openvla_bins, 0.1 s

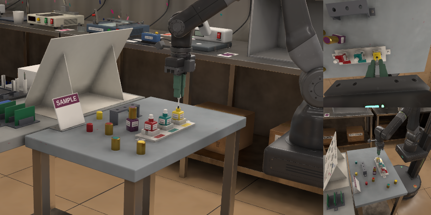R 56 -46 1734, -4 96 27, 57 -20 80, 11. Base. Camera 1330, 4 -96 -27

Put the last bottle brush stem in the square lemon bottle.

128 135 130 128 128 128 0 128 128 128
